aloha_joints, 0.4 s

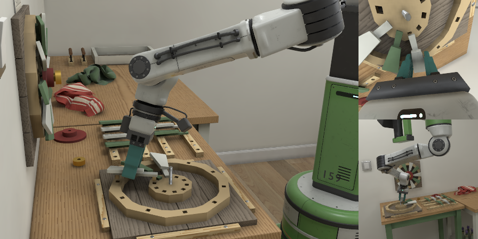R joints -24 81 109 86 -63 -60 -17, 862 -176 63, 34 -5 -94, 78 58 25, 31. Torso joints 479. Base. Camera 1448 435 483, -73 -60 -33, -64 77 2
[-0.422, 1.415, 1.908, 1.493, -1.102, -1.048, -0.303, 0.33, 0.479, 0.000, 0.000, 0.000]

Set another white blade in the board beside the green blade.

[-0.415, 1.393, 1.914, 1.472, -1.086, -1.036, -0.301, 0.10, 0.479, 0.000, 0.000, 0.000]
